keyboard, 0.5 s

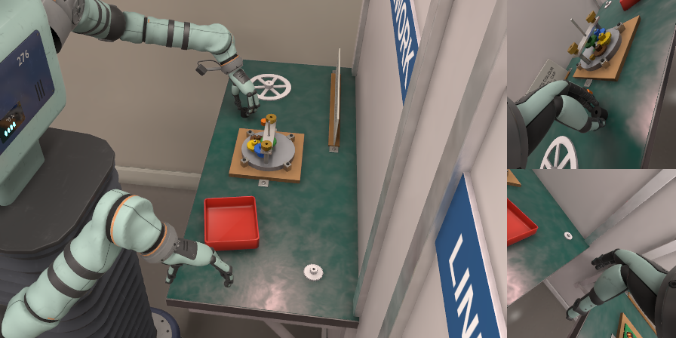R -90 765 513, 0 100 0, 100 0 3, 81, tips 13 -10 103, 18 89 104, 3 90 105. L -18 905 1169, 1 100 0, -79 1 61, 22, tips 13 -22 105, 20 -56 105, 5 -55 106. Base. Camera 928, 0 70 72, 100 -1 0

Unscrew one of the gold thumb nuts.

L> d10 r45 s17 e5 z15 thumb 0 5 -1 index 0 -6 0 middle 0 -7 -1
